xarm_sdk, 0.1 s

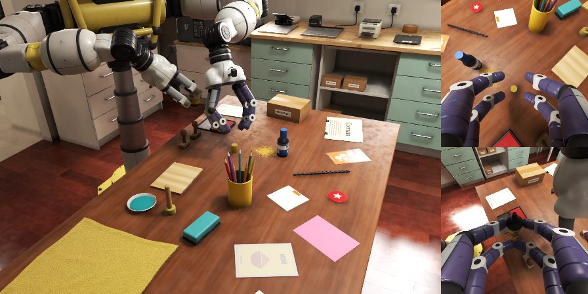R 731 57 177, -6 68 -73, 100 10 1, 34, tips 30 -29 235, 29 31 235, -29 10 228, -29 -11 229. L 941 136 114, 47 -8 -88, -17 -98 0, 49, tips 29 38 234, 29 -37 235, -29 -37 235, -29 38 234. Camera 1994 -514 739, -76 42 -50, 50 86 -3
right.set_servo_cartesian([731.5, 56.7, 177.3, 179.2, -43.1, 96.0])
right.set_gripper_position(144)
right.move_thumb(29.6, -29.1, 234.6)
right.move_index(29.5, 30.6, 234.8)
right.move_middle(-29.5, 9.6, 228.1)
right.move_ring(-29.5, -11.2, 228.5)
left.set_servo_cartesian([941.5, 136.4, 114.2, -179.7, -28.2, -10.1])
left.set_gripper_position(207)
left.move_thumb(29.3, 37.5, 234.4)
left.move_index(29.5, -37.1, 234.5)
left.move_middle(-29.5, -37.3, 234.5)
left.move_ring(-29.5, 37.9, 234.4)

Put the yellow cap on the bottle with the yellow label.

right.set_servo_cartesian([724.6, 52.3, 178.3, 180.1, -42.9, 98.9])
right.set_gripper_position(80)
right.move_thumb(29.6, -8.0, 226.6)
right.move_index(29.5, -0.3, 223.7)
right.move_middle(-29.5, 1.5, 224.2)
right.move_ring(-29.5, -3.1, 224.7)
left.set_servo_cartesian([941.7, 137.1, 114.0, -179.9, -28.2, -10.1])
left.set_gripper_position(208)
left.move_thumb(29.3, 37.7, 234.5)
left.move_index(29.5, -38.1, 234.9)
left.move_middle(-29.5, -37.7, 234.7)
left.move_ring(-29.5, 37.3, 234.8)
